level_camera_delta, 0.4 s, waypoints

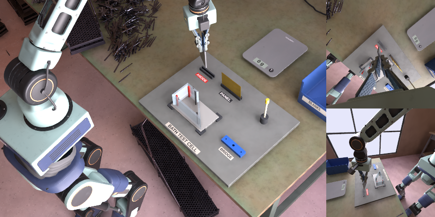R 36 1085 1010, 4 100 3, 96 -5 27, 4. Camera 1290, -8 82 57, 100 9 0

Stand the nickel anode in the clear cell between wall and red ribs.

R459484446507569500496
